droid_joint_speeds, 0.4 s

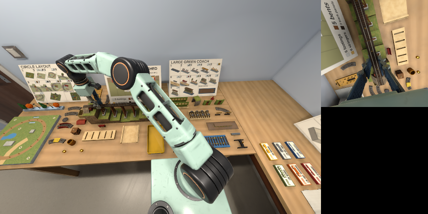R joints -35 61 36 51 -33 76 -26, 458 505 159, 0 -1 -100, -100 0 0, 25. Torso joints 430. Base. Camera -6 130 699, 61 -4 -79, -6 -100 0

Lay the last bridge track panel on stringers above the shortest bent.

[0.00, -0.01, 0.00, 0.01, 0.00, 0.00, 0.00, 0.71, 0.000, 0.000, 0.000, 0.000]
